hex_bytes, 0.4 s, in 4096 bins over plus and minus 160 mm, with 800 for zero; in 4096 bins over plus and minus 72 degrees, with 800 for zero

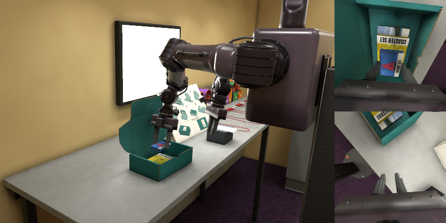R 218 418 1254, -17 98 -4, -39 -3 92, 24. L -15 447 1144, -14 97 -19, 80 0 -60, 54. Base. Camera 1474, 1 25 97, 100 -3 0

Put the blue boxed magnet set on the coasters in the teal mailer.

7FA803800800800800C808F18089D78008008008C5800800800
